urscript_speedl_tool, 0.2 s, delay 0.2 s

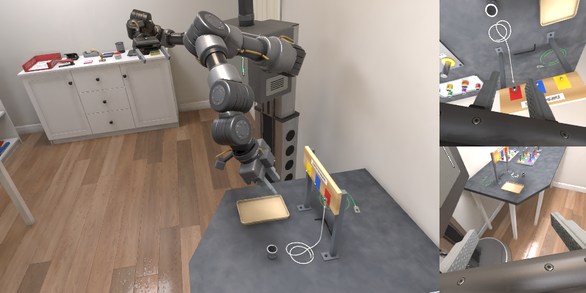R -314 375 1351, 51 48 -71, -76 -13 -64, 110. L 97 540 643, 48 87 6, 30 -23 92, 40. Camera 1606, -5 54 84, 100 9 0

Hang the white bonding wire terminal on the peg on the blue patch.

speedl(in_tool([0.000, 0.000, 0.000, 0.00, 0.00, 0.00]), a=5) # right
rq_move(0) # right
speedl(in_tool([-0.077, -0.009, 0.125, -0.03, -0.19, -0.83]), a=5) # left
rq_move(162) # left
